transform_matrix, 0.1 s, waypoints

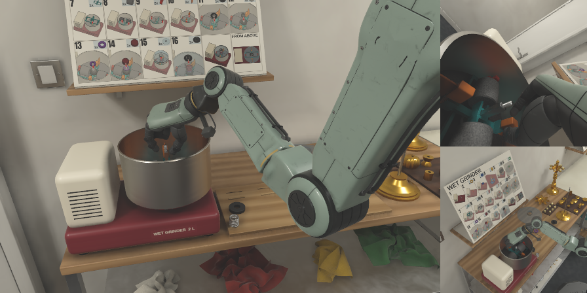R 641 -227 187, 34 -26 -90, 88 43 21, 13, tips 18 34 148, 21 78 150, 8 53 82, -13 50 75. Base. Camera 115 381 562, 45 -78 -43, -87 -49 -3
matrix: -0.333 0.879 0.341 0.641 0.866 0.428 -0.257 -0.227 -0.372 0.210 -0.904 0.187; gripper: 0.013; thumb: 0.018 0.034 0.148; index: 0.021 0.078 0.150; middle: 0.008 0.053 0.082; ring: -0.013 0.050 0.075
base: 0.000 0.000 0.000

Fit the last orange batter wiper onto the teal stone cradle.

matrix: -0.327 0.881 0.343 0.640 0.867 0.423 -0.262 -0.226 -0.376 0.212 -0.902 0.206; gripper: 0.012; thumb: 0.019 0.034 0.148; middle: 0.008 0.051 0.087; ring: -0.013 0.048 0.080
